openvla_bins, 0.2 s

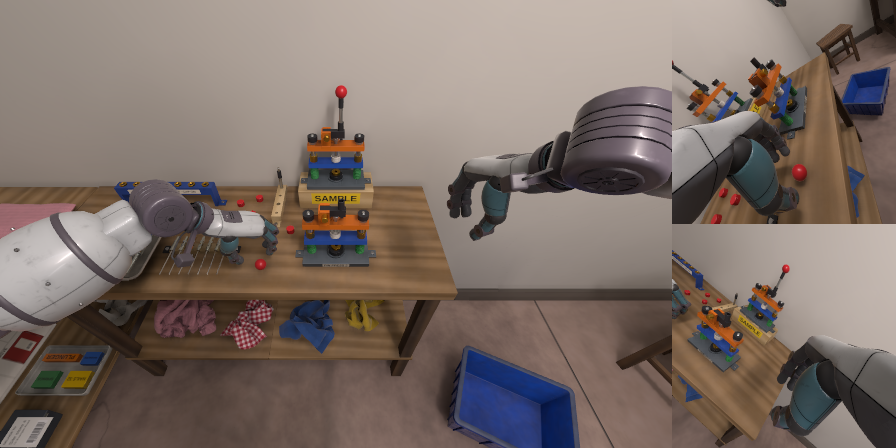R 248 -8 528, 0 69 72, -17 -71 68, 37, tips 21 30 153, 33 87 154, 9 87 155. L -207 71 710, -4 58 81, -87 39 -32, 54, tips 21 -21 153, 34 -95 155, 9 -95 154. Base. Head 0 46. Camera 620, 0 -69 -72

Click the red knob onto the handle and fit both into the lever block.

128 128 128 128 128 128 80 128 128 128 128 128 128 128 128 128 133 138 134 128 128 128 93 128 124 128 128 131 128 128 131 128 128 128 128 128 128
